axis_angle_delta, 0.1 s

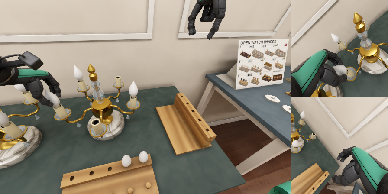R 521 -305 439, 1 0 -100, 94 35 1, 49, tips 14 15 124, 24 79 125, 6 79 125, -10 40 66, -21 39 60. L 516 203 247, 1 -3 -100, -99 13 -2, 30, tips 19 -24 124, 24 -69 125, 5 -68 125, -10 -42 56, -22 -42 51. Base. Head -14 32. Camera 154 -22 518, 73 -21 -65, -24 -97 4

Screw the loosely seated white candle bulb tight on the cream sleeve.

right position: -2.3 3.5 -3.8; rotation: 0.00 0.00 1.00 13.6; gripper: 4.9; thumb: 0.0 0.0 0.0; index: 0.0 0.0 0.0; middle: 0.0 0.0 0.0; ring: 0.0 0.0 0.0; little: 0.0 0.0 0.0
left position: 0.0 0.0 0.1; rotation: 0.01 0.01 1.00 1.5; gripper: 3.6; thumb: 0.0 0.3 0.0; index: 0.0 -0.4 0.0; middle: 0.0 -0.5 0.0; ring: -0.1 -0.1 0.0; little: 0.1 0.1 0.1
base: 0.0 0.0 0.0
